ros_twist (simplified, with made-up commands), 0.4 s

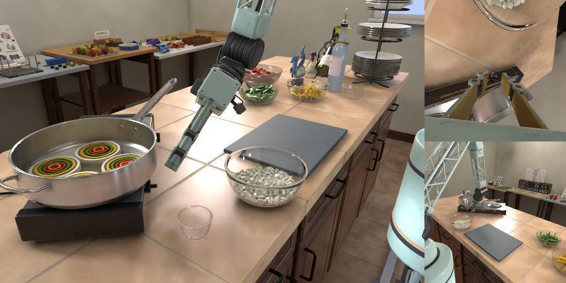R 466 -610 93, 68 -13 -72, 64 59 50, 40. Base. Camera 1004 -106 493, -73 -53 -43, -59 81 0

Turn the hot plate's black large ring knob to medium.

twist: {linear: {x: -0.007, y: 0.001, z: 0.021}, angular: {x: 0.00, y: 0.00, z: 0.00}}
gripper: {position: 0.080}
cmd_vel: {linear: {x: 0.000, y: 0.000}, angular: {z: 0.000}}
